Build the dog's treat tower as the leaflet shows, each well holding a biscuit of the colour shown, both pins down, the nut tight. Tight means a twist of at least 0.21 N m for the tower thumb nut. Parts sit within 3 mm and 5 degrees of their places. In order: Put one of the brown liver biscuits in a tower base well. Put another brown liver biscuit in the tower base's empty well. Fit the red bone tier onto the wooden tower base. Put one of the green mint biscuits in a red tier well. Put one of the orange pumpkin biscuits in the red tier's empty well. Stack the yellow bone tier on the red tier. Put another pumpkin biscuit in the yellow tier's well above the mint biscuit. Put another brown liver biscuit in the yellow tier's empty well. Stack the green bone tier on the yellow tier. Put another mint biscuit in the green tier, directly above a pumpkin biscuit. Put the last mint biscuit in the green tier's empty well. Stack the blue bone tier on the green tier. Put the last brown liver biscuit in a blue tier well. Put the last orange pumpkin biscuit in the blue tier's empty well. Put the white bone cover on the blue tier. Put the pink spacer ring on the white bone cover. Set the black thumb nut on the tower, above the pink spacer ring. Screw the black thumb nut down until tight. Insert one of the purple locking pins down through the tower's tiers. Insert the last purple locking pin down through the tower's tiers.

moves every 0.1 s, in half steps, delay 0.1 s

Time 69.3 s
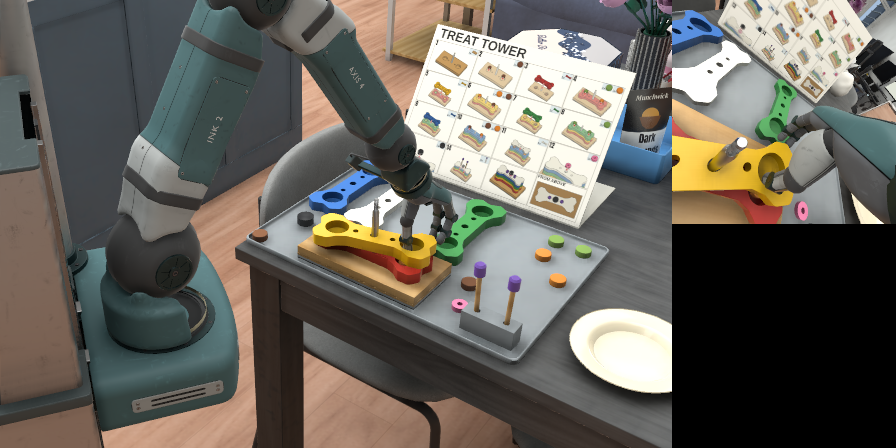C533 R542698539496600495578507562053t515513624i524581625m507580625e479576486

R495500480502506502500
hold
hold
hold
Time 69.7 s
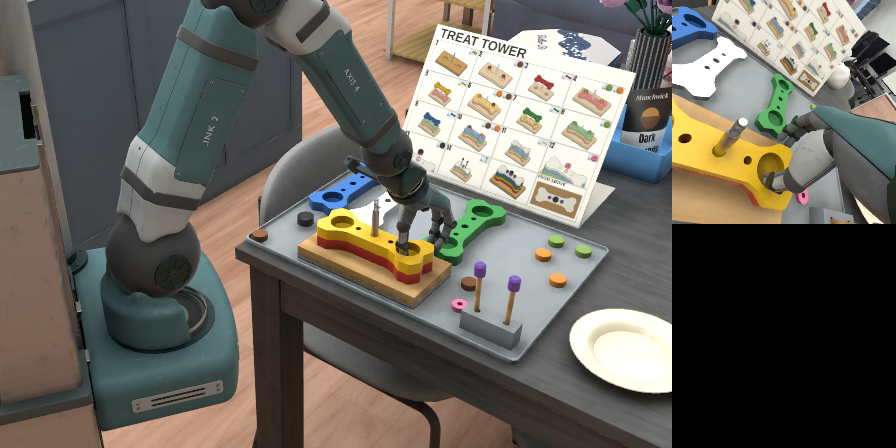C533 R541698535494600496580507559053t515513624i524581625m507580625e478575484

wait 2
R500480500
R506462502t500505500i500495500m500495500
R530458509500502498500
R557468517502504498500t500505500i500495500m500495500
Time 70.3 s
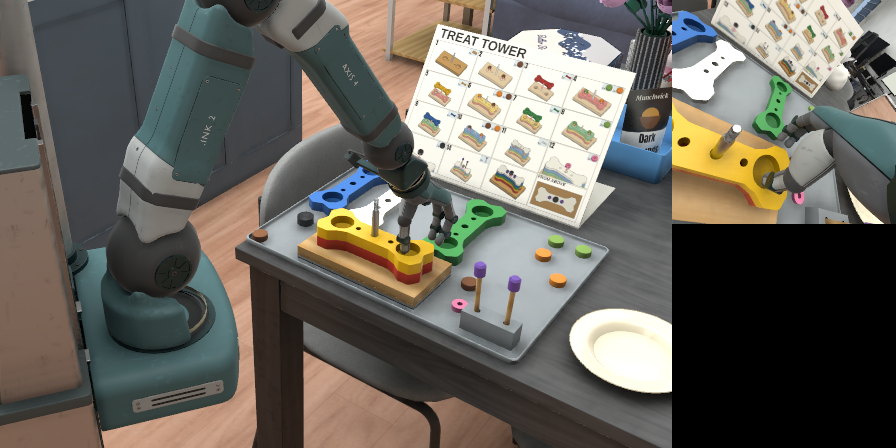C533 R541694535494600496580507559051t515514624i524580625m507579625e475574482

R577492522502506498500t500501500i500499500m500499500
R587514524502506498500t501508499i499496500m500497499
R593524525502506498500t500503500i500499500m500499500
R595526525502506496500t500509498i499495499m500495499
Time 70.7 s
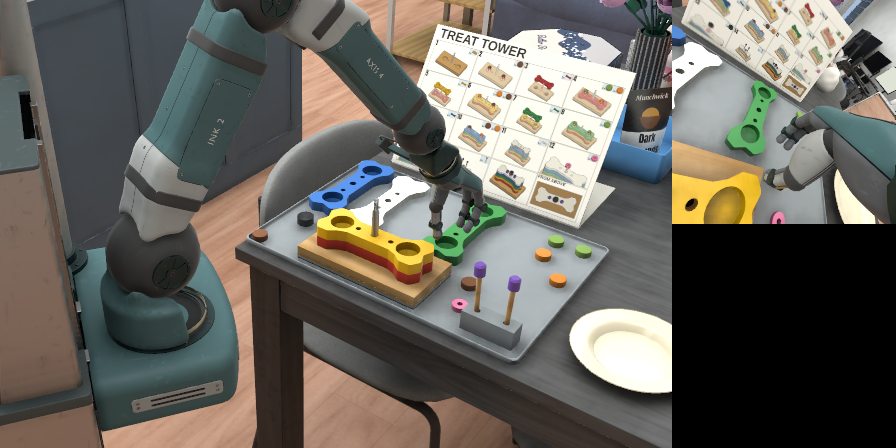C533 R556691540495600497583506556041t515519624i524575625m506575625e483578485

R593526523502506496500t499498501i500500501m500500501
R593526523502506496500i500501501
R595526523502506494500
R593526523502504494500
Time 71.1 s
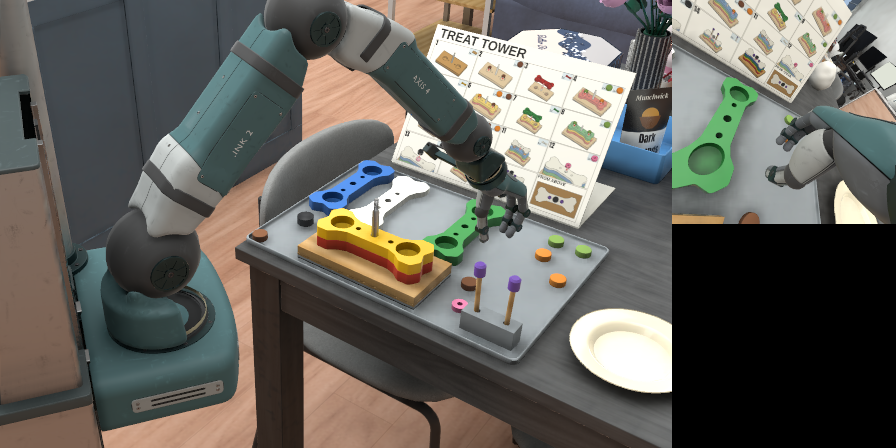C533 R576697546497600498585504552037t515522624i523573626m506573625e496588492

R585524522502504494500
R573524520502504496500
R549524512
R526524505
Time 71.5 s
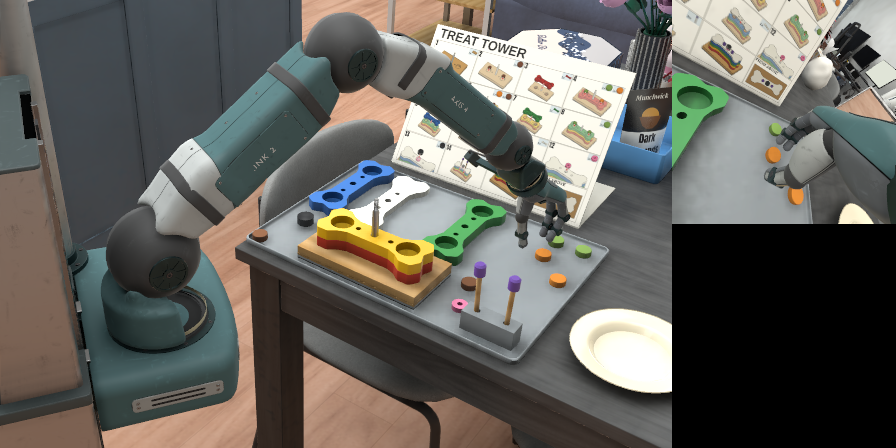C533 R594702551499600499587501550039t515520625i523574626m506573625e507601496

R512514501
hold
hold
R498500500
